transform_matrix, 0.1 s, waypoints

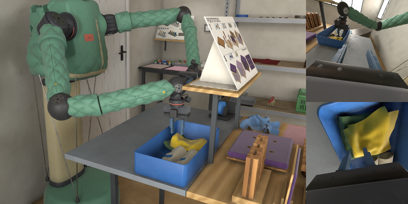R 832 -265 877, 5 0 -100, 100 0 5, 36. L 693 102 1020, 0 -99 -15, -100 0 0, 60. Base. Camera 1311 -1423 1385, -44 85 -28, 88 47 2
right matrix: 0.001 0.998 0.055 0.832 1.000 -0.001 -0.002 -0.265 -0.002 0.055 -0.998 0.877; gripper: 0.036
left matrix: 0.002 -1.000 -0.005 0.693 -0.154 0.004 -0.988 0.102 0.988 0.002 -0.154 1.020; gripper: 0.060
base: 0.000 0.000 0.000

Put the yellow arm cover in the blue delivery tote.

right matrix: 0.002 0.996 0.095 0.833 1.000 -0.002 -0.004 -0.265 -0.003 0.095 -0.995 0.867
left matrix: 0.001 -1.000 -0.005 0.693 -0.154 0.005 -0.988 0.102 0.988 0.002 -0.154 1.020
